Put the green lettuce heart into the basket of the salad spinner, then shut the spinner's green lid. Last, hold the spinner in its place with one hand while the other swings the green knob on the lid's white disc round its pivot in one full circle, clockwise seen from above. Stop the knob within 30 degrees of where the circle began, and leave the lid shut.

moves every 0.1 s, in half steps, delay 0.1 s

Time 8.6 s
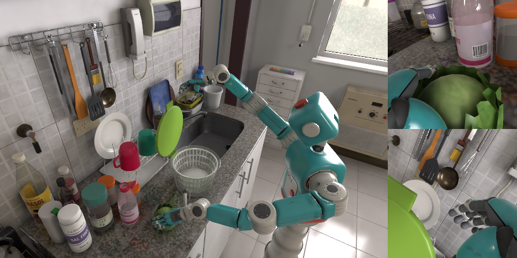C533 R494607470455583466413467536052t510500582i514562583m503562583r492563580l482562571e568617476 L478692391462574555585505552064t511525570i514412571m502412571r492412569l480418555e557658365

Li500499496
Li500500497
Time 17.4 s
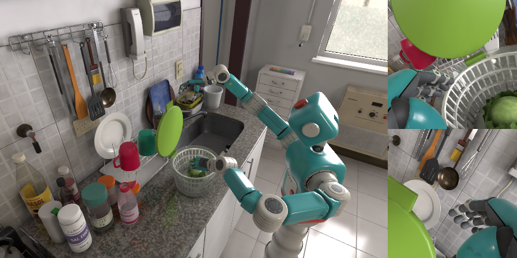C533 R494607470455583466413467536052t510500582i514562583m503562583r492563580l482562571e568617476 L510660421490583555591530471064t510511580i514436583m503436583r492435580l482435570e560643349

L544532425507522530500t500491502
L552540430505522531500t500494501i500503500
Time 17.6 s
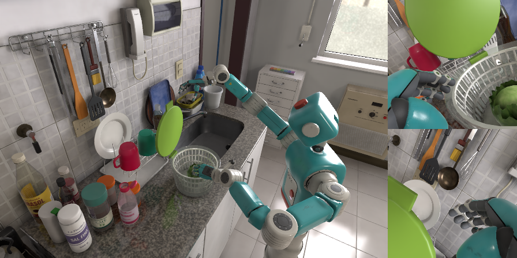C533 R494607470455583466413467536052t510500582i514562583m503562583r492563580l482562571e568617476 L514663413486580558585540465062t510508581i514436583m503437583r492437580l482437571e566647340

L562550438501520533500t501478502i500512500m500507499
L567556451499518532500t500496501i500502500m500501500
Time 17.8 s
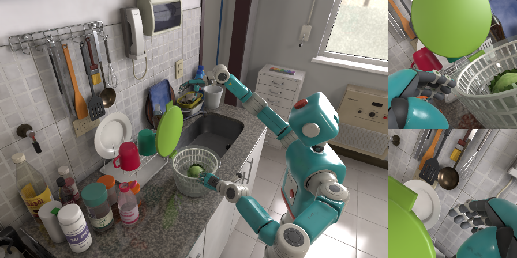C533 R494607470455583466413467536052t510500582i514562583m503562583r492563580l482562571e568617476 L519667406481577561576550459055t510503582i514438583m503438583r492438580l482438571e573651332

L555552485504520529500t501481500i500508500m500504500
L538544516508520525500t499507499i500494500m500497501
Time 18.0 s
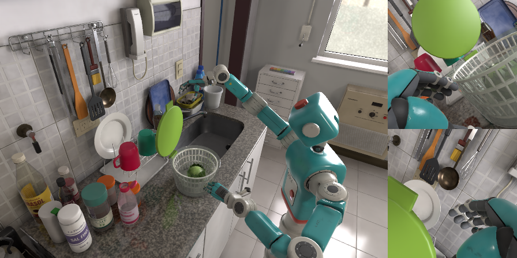C533 R494607470455583466413467536052t510500582i514562583m503562583r492563580l482562571e568617476 L526673402476575562567559455042t510494584i514443583m503441583r492438580l482438571e578656329

L520536535509516518500m500497500
R500504500 L509528538508512511500
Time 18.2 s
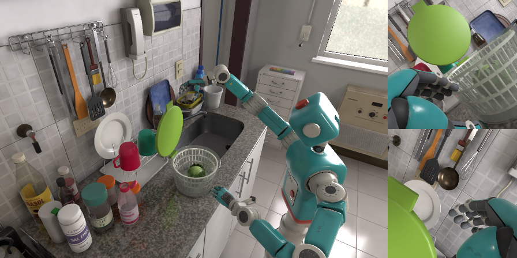C533 R494607470455583466413467536052t510500582i514562583m503562583r492563580l482562571e568617476 L529677404474570566558566452041t510492583i514442583m503440583r492438580l482438571e579661331

R483524502497498504500 L500522538507510510500t500505499
R464546501496498505500 L494518537505508506500
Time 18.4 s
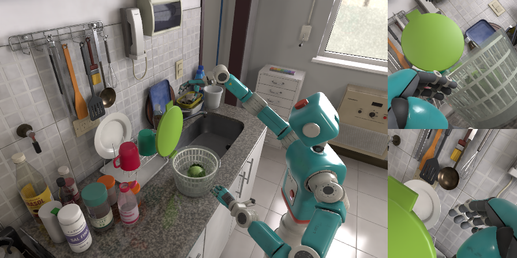C533 R493607470455583466413467536052t510500582i514562583m503562583r492563580l482562571e567618476 L529680408475567569554569452051t509499583i514439583m503438583r492438580l482438571e577665333

R460564489496498505500 L490512537504504503500
R468570474 L488508533501502502500
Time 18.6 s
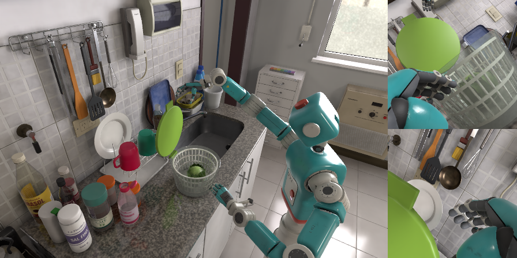C533 R488613470454581464413466535052t510500582i514562583m503562583r492563580l482562571e565622476 L528682412475566571551571452052t510500582i514439583m503438583r492438580l482438571e575667337

R491556469500496500500 L491502525
R513536468501494497500 L495500516
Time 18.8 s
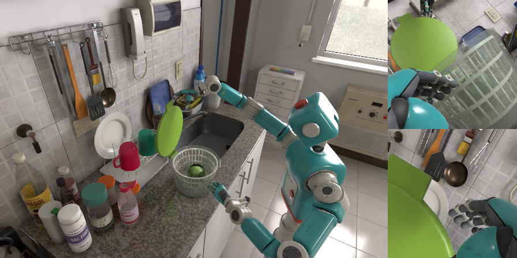C533 R485620467454581463413466535052t510500582i514562583m503562583r492563580l482562571e565625478 L526683416475565571550572452052t510500582i514439583m503438583r492438580l482438571e573668339

R535516473503492494500 L499498507
R551504476507488492500
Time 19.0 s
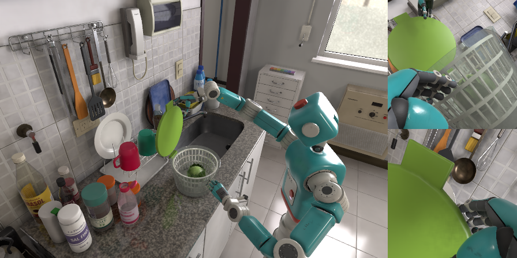C533 R487623464456582463412467533053t510500582i514564582m503562583r492563580l482562571e566627481 L525683417475565571550572452052t510500582i514439583m503439583r492438580l482438571e573668340

R563502474508482489500i500496501
R573504471510478488500
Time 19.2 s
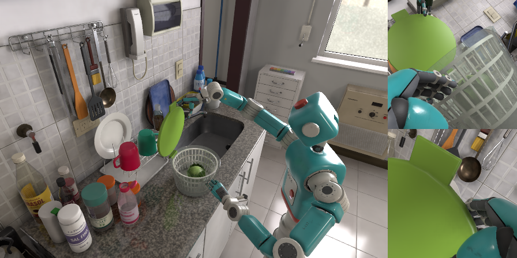C533 R492624462460584463409469528053t510500582i514565582m503562583r492563580l482562571e569627484 L525682418475566571550572452052t510500582i514439583m503439583r492438580l482438571e573668340

R578510468513478486500i501495501
R578516468513478486500i501495501
